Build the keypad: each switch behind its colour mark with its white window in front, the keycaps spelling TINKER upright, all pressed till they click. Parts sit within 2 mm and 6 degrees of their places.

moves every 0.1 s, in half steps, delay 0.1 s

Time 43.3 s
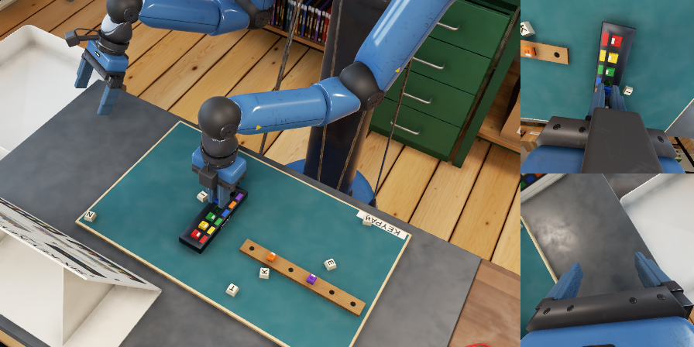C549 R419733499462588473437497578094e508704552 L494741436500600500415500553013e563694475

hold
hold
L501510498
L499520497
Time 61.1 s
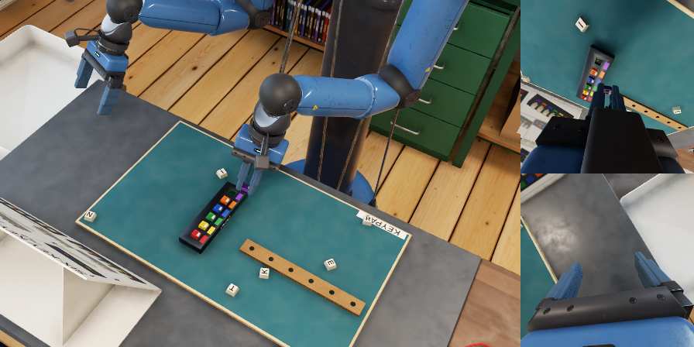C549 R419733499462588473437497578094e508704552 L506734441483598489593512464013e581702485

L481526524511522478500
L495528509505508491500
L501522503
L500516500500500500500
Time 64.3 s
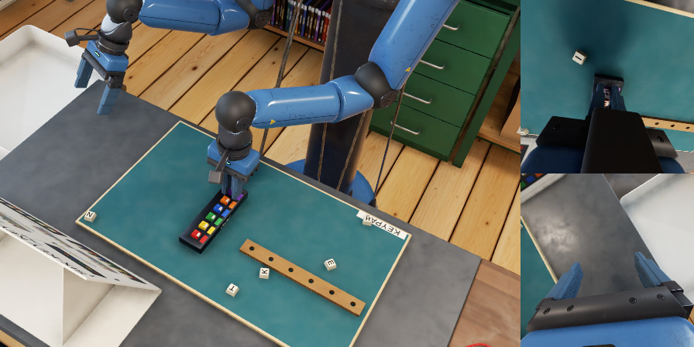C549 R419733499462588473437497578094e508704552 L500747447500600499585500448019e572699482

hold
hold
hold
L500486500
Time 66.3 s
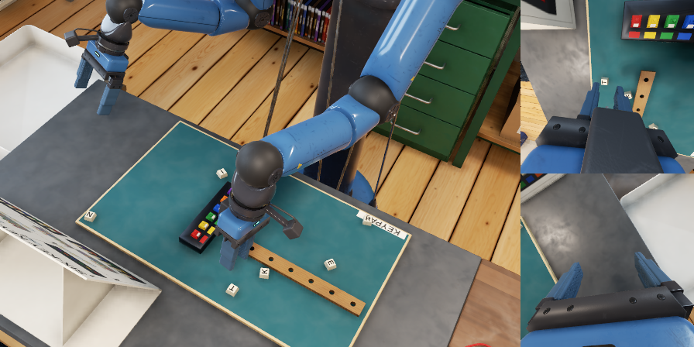C549 R419734499462589473437497578094e508704552 L502736396489599488560516578029e566691462

L503540479518482485500
L502544492510492492500
L501534498
L502522501
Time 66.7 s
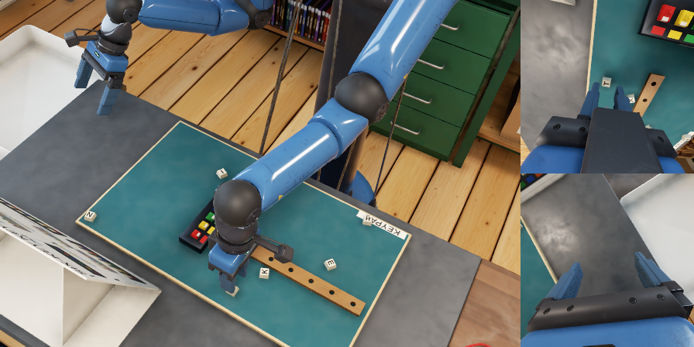C549 R419734499462589473437497578094e508704552 L503744392500600500551500586029e557680451

hold
L500502500500500500500
hold
hold
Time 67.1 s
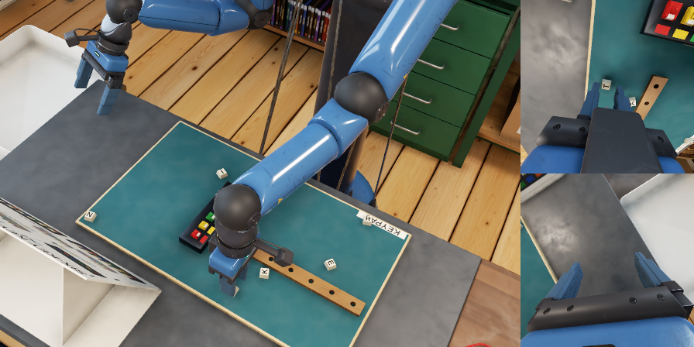C549 R419734499462589473437497578094e508704552 L503746392500600500551500586029e557680450

L498514499
L498530499500498500500
L498528499
L498518499
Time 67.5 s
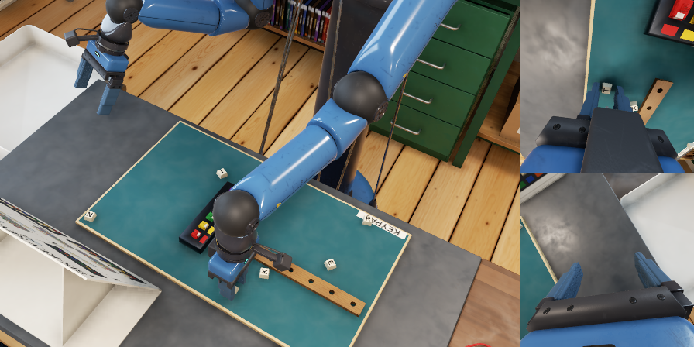C549 R419734499462589473437497578094e508704552 L503751392500600500551500586029e556679450

L500510500
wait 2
L500500500500500500470
L500500500
hold
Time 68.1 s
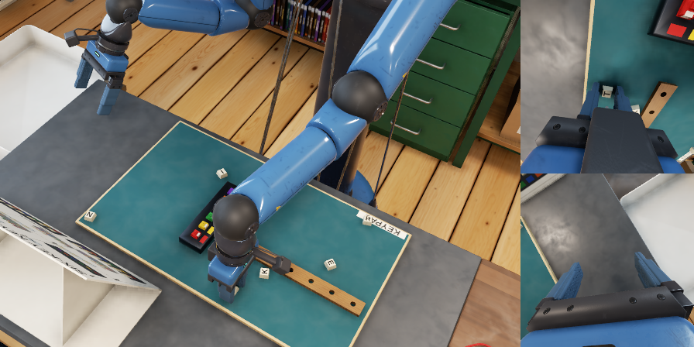C549 R419733499462589473437497578094e508704552 L502753392500600500551500586029e556678449

hold
hold
hold
hold
hold
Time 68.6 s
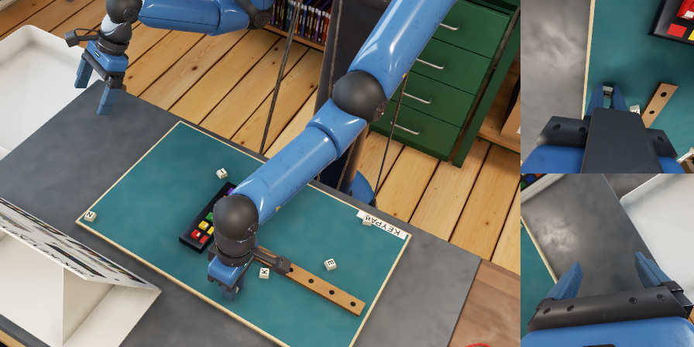C549 R419734499462589473437497578094e508704552 L502752392500600500551500586017e556678449

L500480500
L500458500499502502500
L498436503491506506500
L495424509483512513500
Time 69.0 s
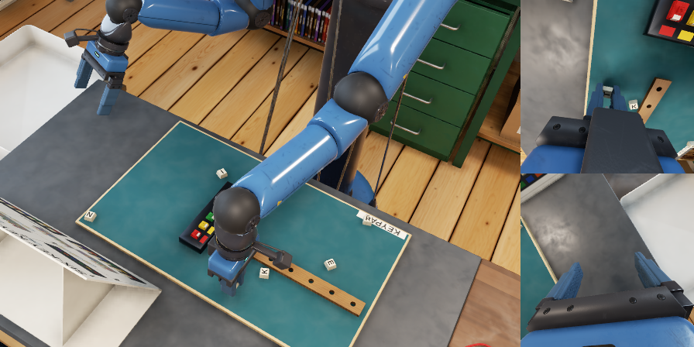C549 R419734499462589473437497578094e508704552 L502746392499600498552502586017e557680450

L489434522474530519500
L480450533469548521500
L474474540465564516500
L468492546465572507500
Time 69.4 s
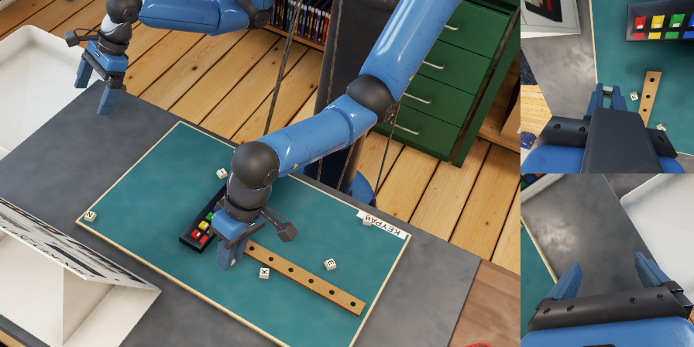C549 R419733499462589473437497578094e508704552 L499733397481596481571526566017e565690461

L467500548473576498500
L464500548481576489500
L464502548489576479500
L467502548498576473500
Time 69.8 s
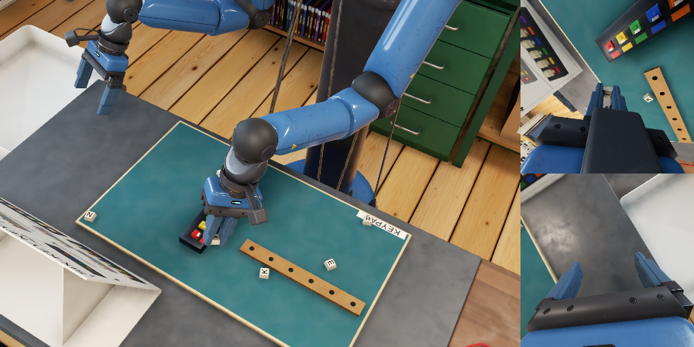C549 R419733499462589473437497578094e508704552 L492733408473593477595530511017e569695470

L469500547508574467500
L471502544516570465500
L478510533518556471500
L484518523514540480500
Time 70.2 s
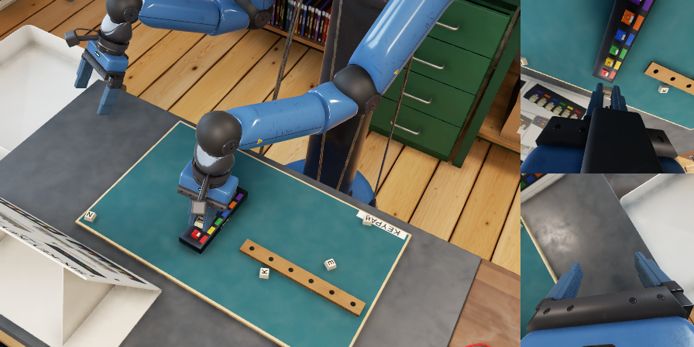C549 R419734499462589473437497578094e508704552 L485734417488599495591509460017e558689466

L493526512509522489500
L497530505
L499526502
L502518501500500500500
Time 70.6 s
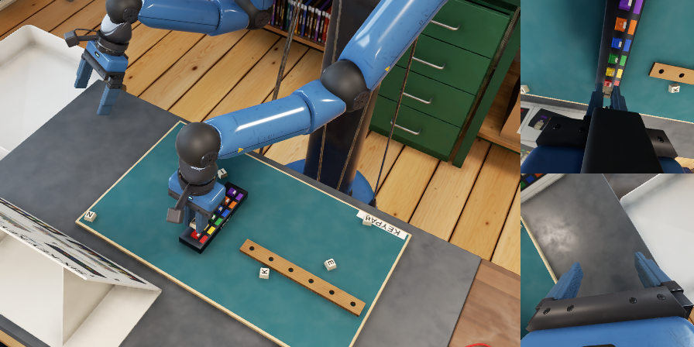C549 R419734499462589473437497578094e508704552 L483740420496600502585505448017e552684463

hold
hold
L500500500
hold
L500500500
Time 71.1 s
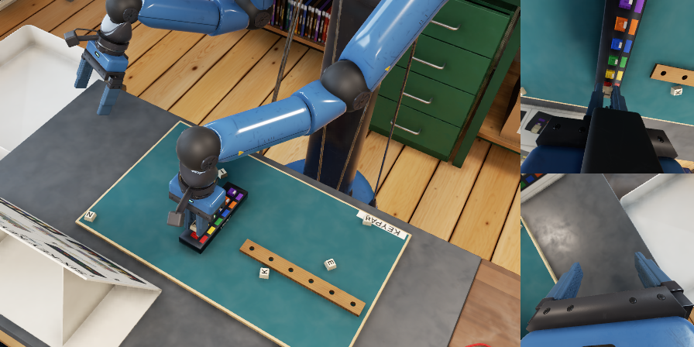C549 R419734499462589473437497578094e508704552 L484742420496600502585505448017e552684464

L499508497
L499516497
L498516499
L498510499
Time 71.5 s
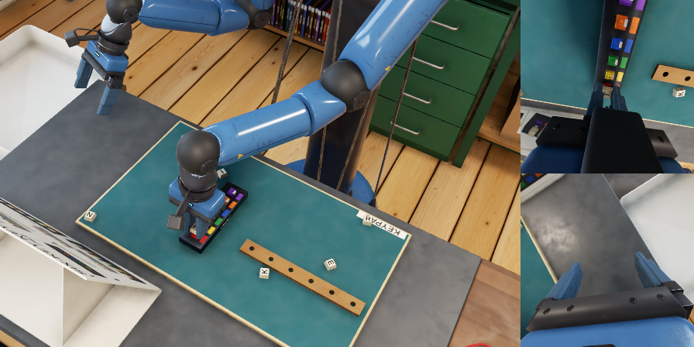C549 R419734499462589473437497578094e508704552 L483744419496600502585505448017e552684463

L500510500
L502514501
L502516501
L500516500
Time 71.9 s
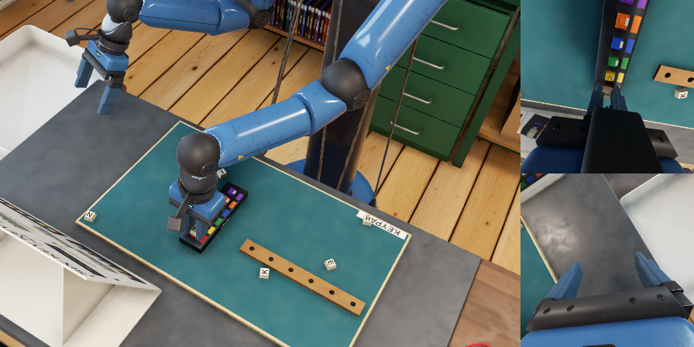C549 R419733499462588473437497578094e508704552 L483745419495600502585505448017e552683463

L500508500
L500498500
L500494500
hold
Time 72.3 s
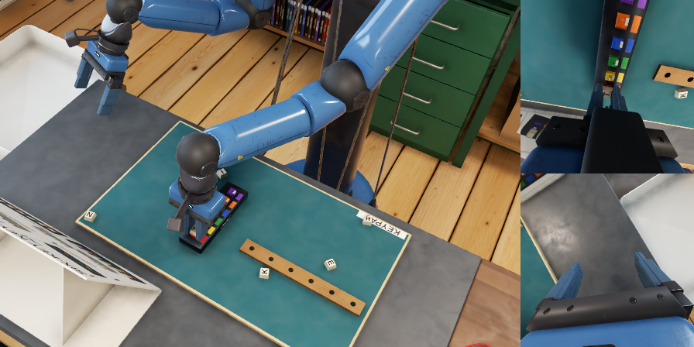C549 R419734499462589473437497578094e508704552 L483745419496600502585505448017e552684463

L500492500
hold
hold
hold
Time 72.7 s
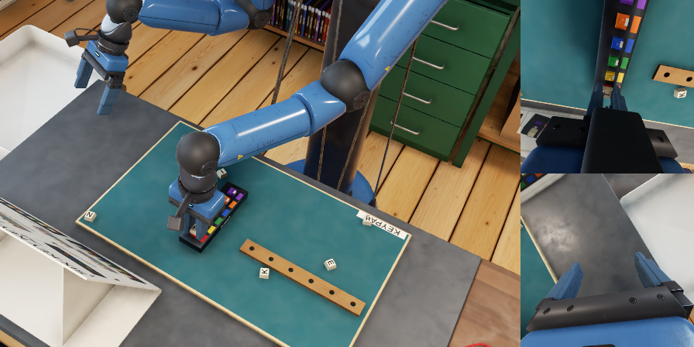C549 R419733499462588473437497578094e508704552 L483744420496600502585505448017e552684463

L500502500
L500504500500500500513
L500502500
hold
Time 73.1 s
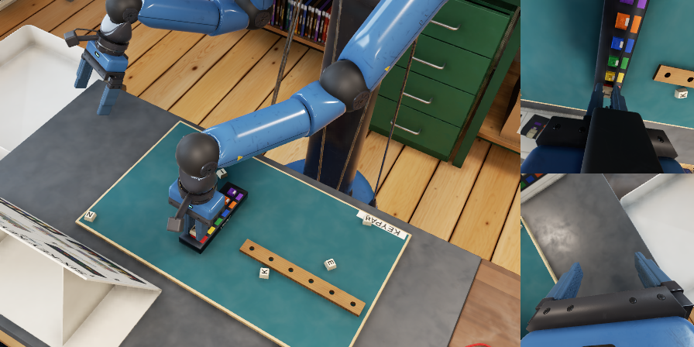C549 R419733499462589473437497578094e508704552 L483745419496600502585505448017e552684463

hold
hold
hold
hold
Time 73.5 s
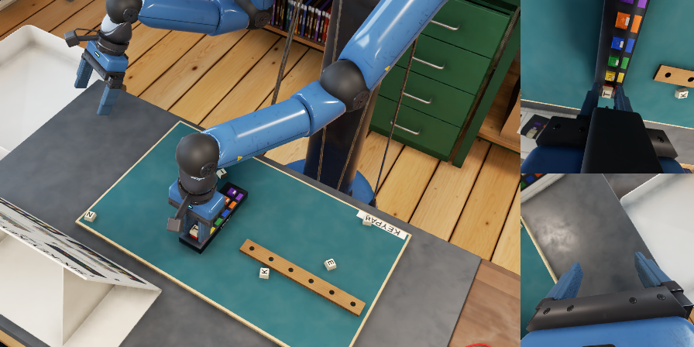C549 R419734499462589473437497578094e508704552 L483745419496600502585505448030e552683463

hold
L502488501
L501474503497500501500
L502462508491502511500
L505456519481504524500
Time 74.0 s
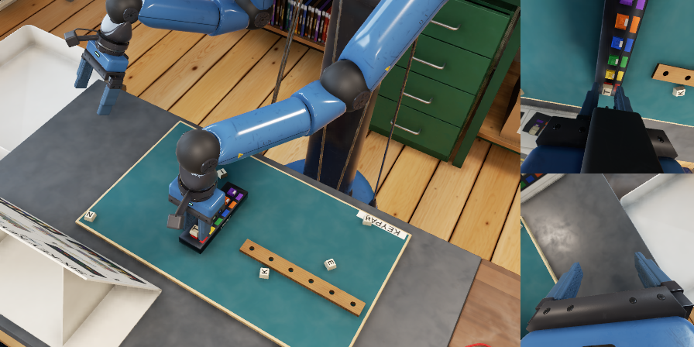C549 R419734499462589473437497578094e508704552 L483742419496600501585504448030e552684464

L510462541475508534500
L517470561470512538500
L523482582473518533500
L525492602479524523500
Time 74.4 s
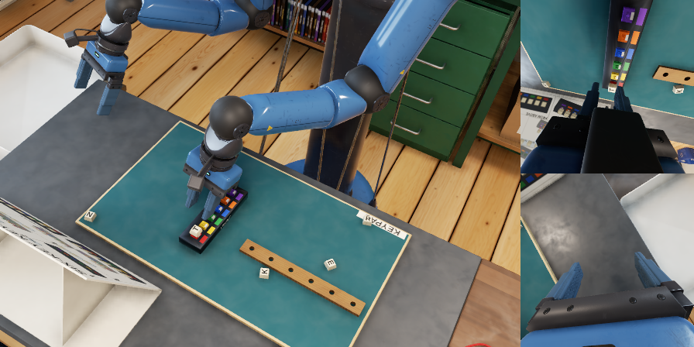C549 R419734499462589473437497578094e508704552 L485734428472595485580514441030e568696477

L524500610495530497500
L526506612511532467500
L523516598518528450500
L518530583519524449500
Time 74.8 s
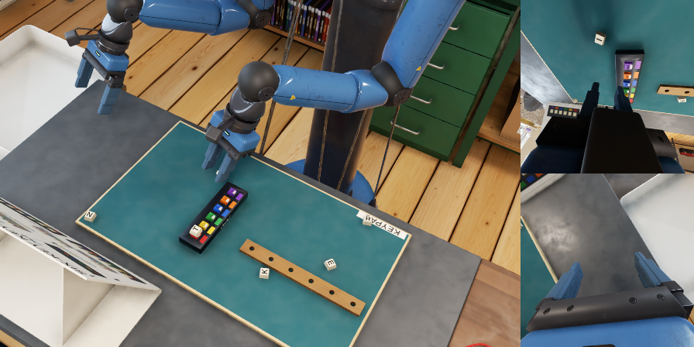C549 R419733499462588473437497578094e508704552 L492733451471595487566510425030e579701487

L513540557515518460500
L509544531510510476500
L506540513504504489500
L504530505
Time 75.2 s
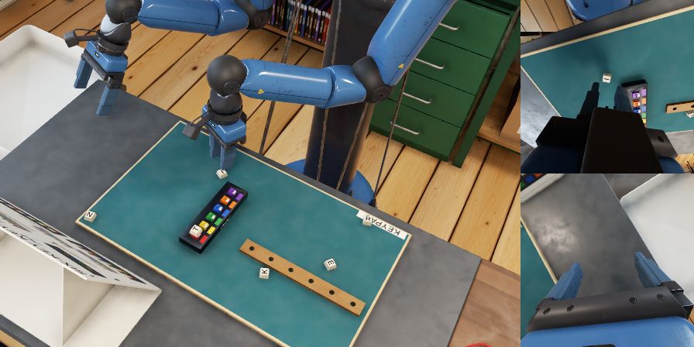C549 R419734499462589473437497578094e508704552 L494741464499600499557500418030e570699487

L502518501
hold
hold
L497516498
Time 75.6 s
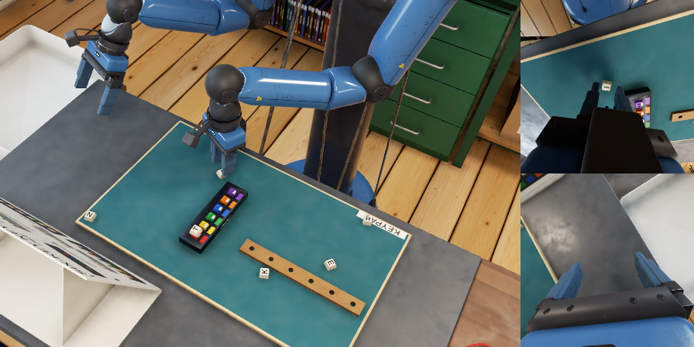C549 R419733499462589473437497578094e508704552 L495746464500600499556499417030e571699487

L495534497
L497532498500498500500
L498520499
L500510500
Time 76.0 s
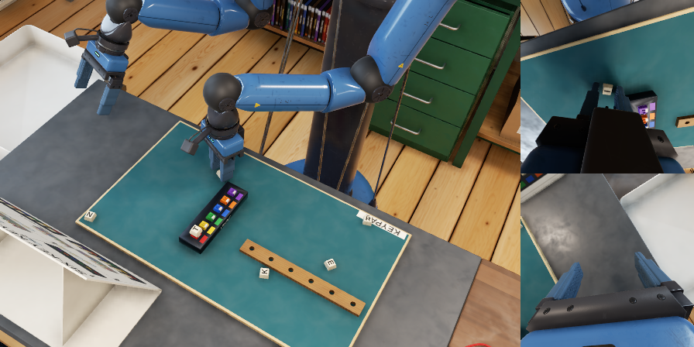C549 R419734499462589473437497578094e508704552 L494751464500600499557499418030e570699487

hold
hold
L500500500500500500470
hold
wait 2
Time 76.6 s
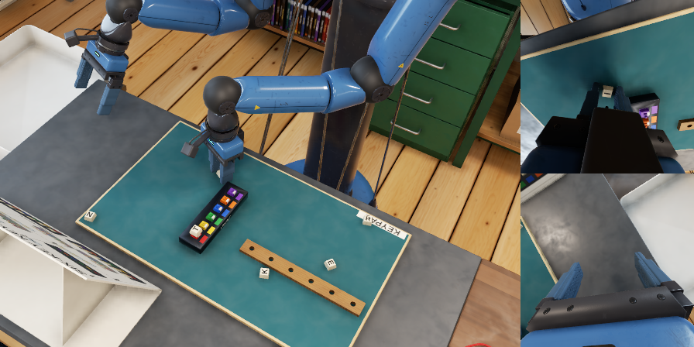C549 R419733499462589473437497578094e508704552 L494753464500600499557500418030e570699487

hold
hold
hold
hold
L502480501
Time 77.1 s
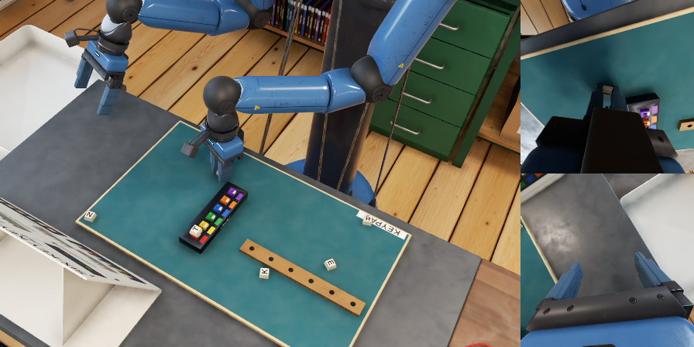C549 R419734499462589473437497578094e508704552 L494753464500600499557500418017e570699487

L502458501501500503500
L499436497497494512500
L500426493493484524500
L498434487493466535500
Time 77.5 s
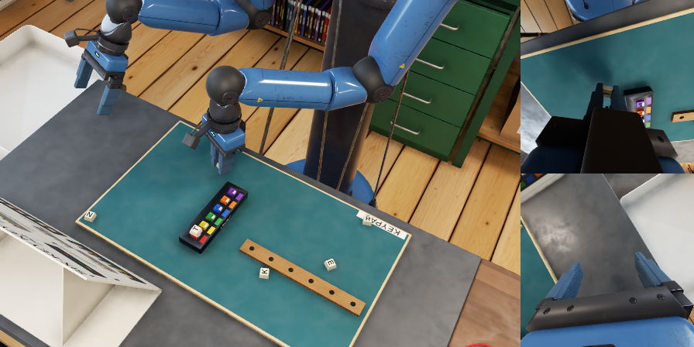C549 R419734499462589473437497578094e508704552 L494744464496600499558501419017e572699487

L498450480496446545500
L496474472504428547500
L494492468512418542500
L493498465522414530500
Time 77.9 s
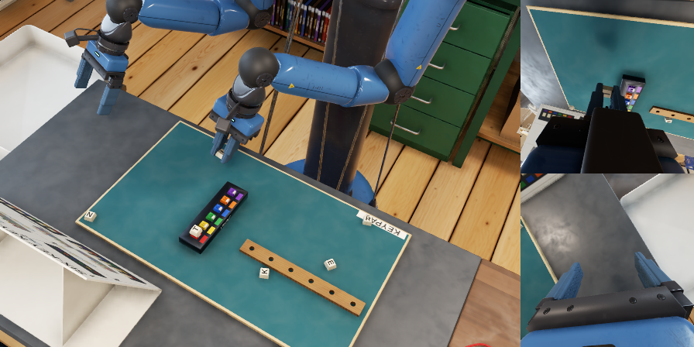C549 R419733499462589473437497578094e508704552 L493733459468594489582522446017e584702490

L493500465528416519500
L493502465531416514500
L495500466531416514500
L495498466532418517500
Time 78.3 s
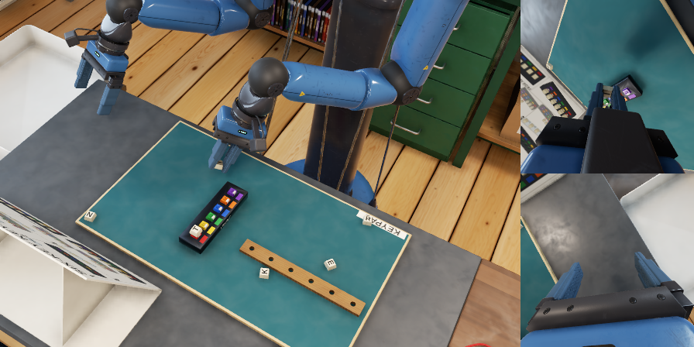C549 R419734499462589473437497578094e508704552 L492733452461591484591541511017e586703490

L497500466532418517500
L496500467533418515500
L495498466532416517500
L493498465532416517500
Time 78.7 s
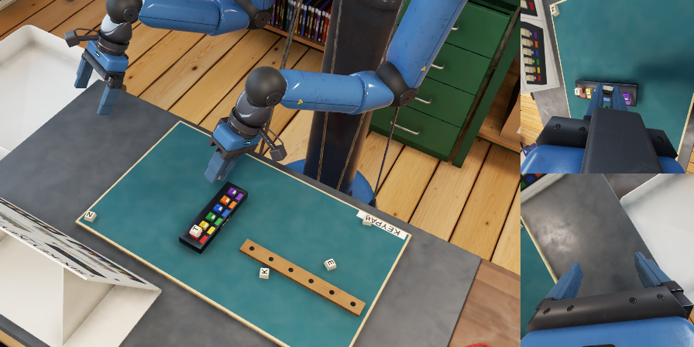C549 R419733499462588473437497578094e508704552 L491733444461590482558540571017e583702488

L493500465532418517500
L495500466531418519500
L496498467530418516500
L495498466532418505500
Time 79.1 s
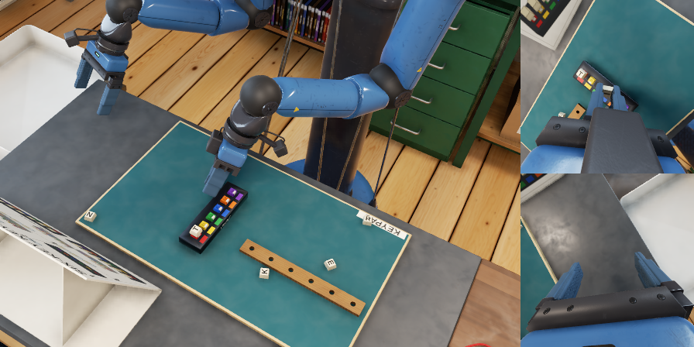C549 R419734499462589473437497578094e508704552 L489733437462590479498522598017e580701485

L493500465536416491500
L495502466536416475500
L495502469533420464500
L496508476526436464500
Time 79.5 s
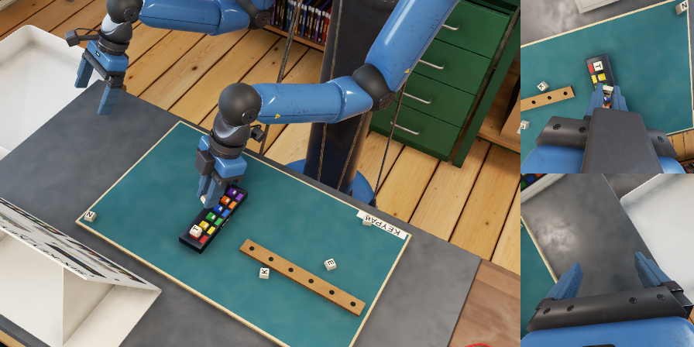C549 R419733499462588473437497578094e508704552 L488734429481597484439501580017e567696477

L498518485518454471500
L500526493508476484500
L501528498501492494500
L502524501
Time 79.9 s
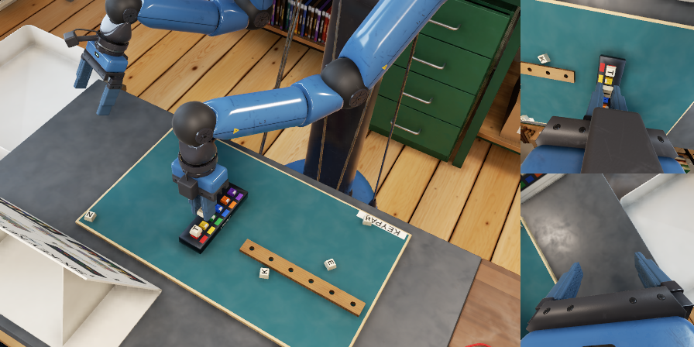C549 R419734499462589473437497578094e508704552 L487737425506600495416508553017e552686468

L500518500500500500500
L500512500
hold
hold
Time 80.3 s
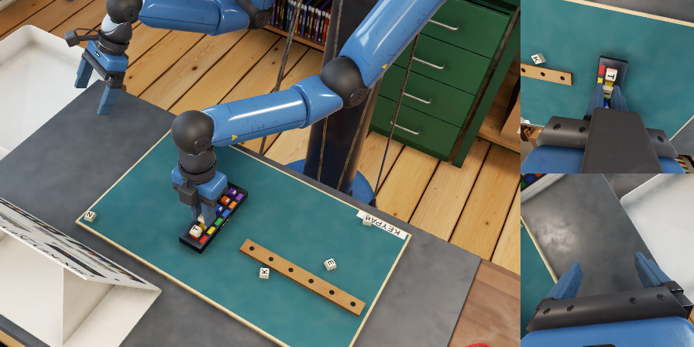C549 R419733499462589473437497578094e508704552 L487742425507600495415509553017e552686468

hold
L500506500501500503500
L500514500502500504500
L500516500
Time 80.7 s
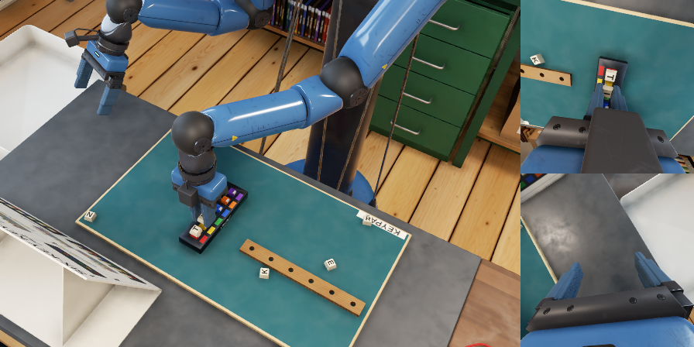C549 R419734499462589473437497578094e508704552 L487742425506600495415508553017e552686468

L498512499
L498510499
L500514500
L500516500
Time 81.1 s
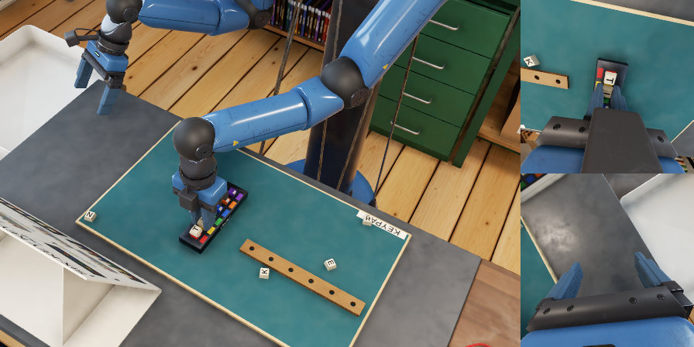C549 R419733499462588473437497578094e508704552 L487745425506600496415507553017e552686468

hold
L500506500
L500498500
L500494500
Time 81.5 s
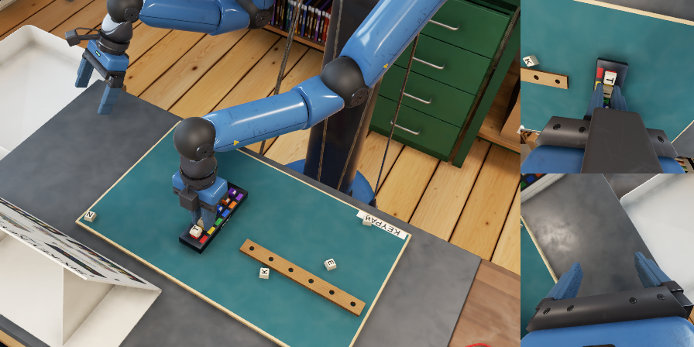C549 R419733499462588473437497578094e508704552 L487745425505600496415507553017e552686468

L500492500
hold
hold
hold
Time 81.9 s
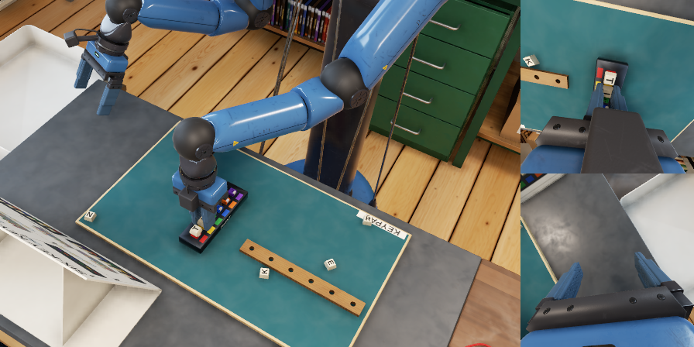C549 R419734499462589473437497578094e508704552 L487745425506600497415507553017e553686468

hold
L498500499
L500504500500500500513
hold
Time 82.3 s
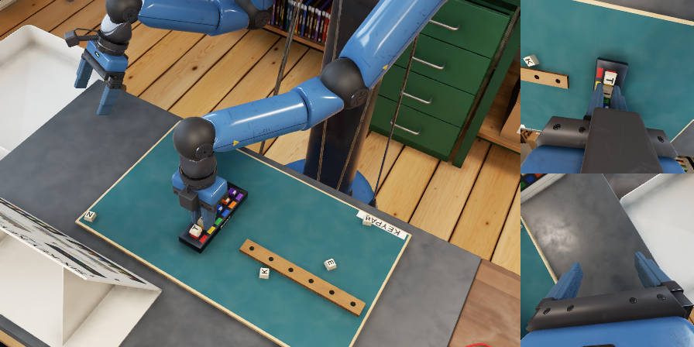C549 R419734499462589473437497578094e508704552 L487745425506600496415507553017e552686468

hold
hold
hold
hold
hold
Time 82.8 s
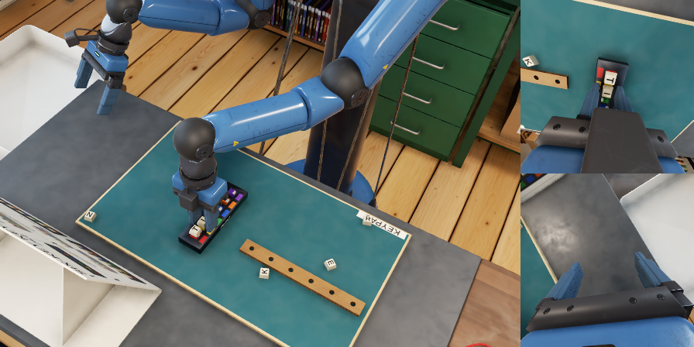C549 R419734499462589473437497578094e508704552 L487745425506600496415507553030e552686468

R500498496502496504460 L500488500
R503498488506488506460 L503474499498500503500
R505500468512472512460 L508458498491500515500
R509500447517456515500 L518450497485498528500
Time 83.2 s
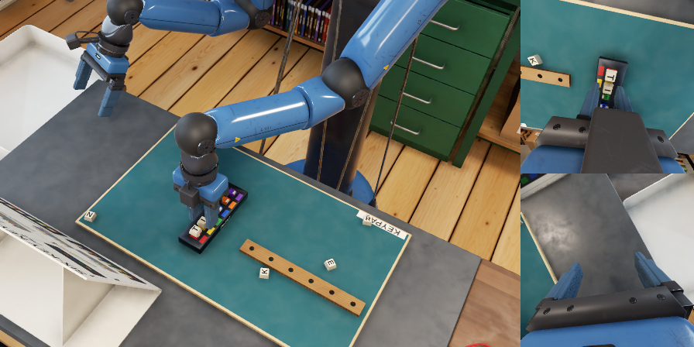C549 R419734497461588473432493573094e508704552 L487741425503600495415505553030e553687468

R512498433519444519460 L539452493479494539500
R514496427518438520460 L558458488476492544500
R515498420520432521472 L579462485476488544500
R513498412522426522500 L601466479477482538500
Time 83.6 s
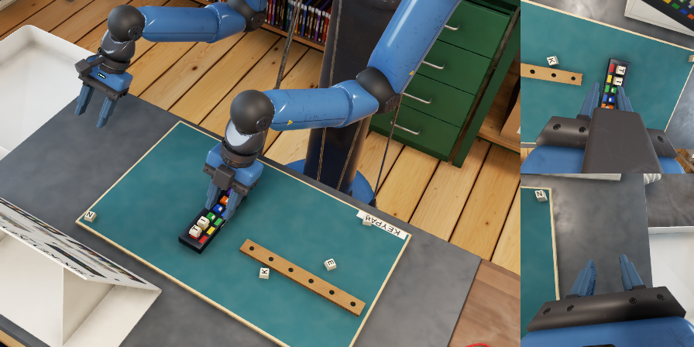C549 R421733482461587469411473535037e505704549 L497731423474594479414488549030e572698477

R514498408522424522500 L612470477485478526500
R514498408521424524500 L614472478493476512500
R514500408523424523500 L612472477499474502500
R514500408528424519500 L613472475501472498500
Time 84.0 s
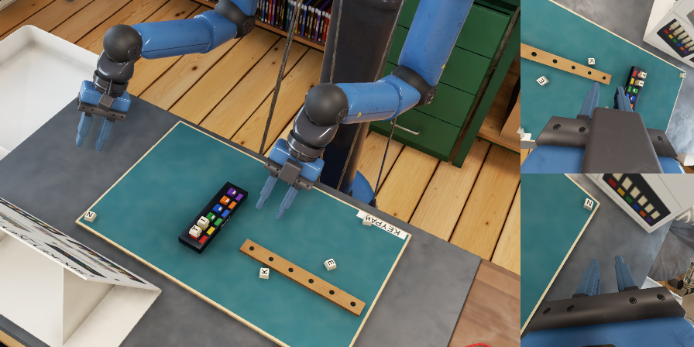C549 R424733462465586463414455476030e498703542 L521724418464587465410477536030e593703490

R516500407537424508500 L615474476501470498500
R515500409549424492500 L614474478501468498500
R513506421551434484500 L598476480501472498500
R510516441544450482500 L573482483501478498500
